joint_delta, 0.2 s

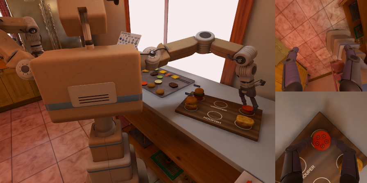R joints 134 73 67 75 65 -1 -58, -94 -795 56, -3 -33 -94, -100 9 0, 50, tips 0 -32 146, 0 35 146. L joints -23 136 37 115 -73 39 -125, 330 369 210, 0 0 -100, 0 -100 0, 126, tips 0 75 146, 0 -74 147. Torso joints 481. Base. Camera -713 -129 572, 87 -9 -49, -13 -99 -5

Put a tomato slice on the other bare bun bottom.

R501501497499502499500498t500499500i500499500 B500500500
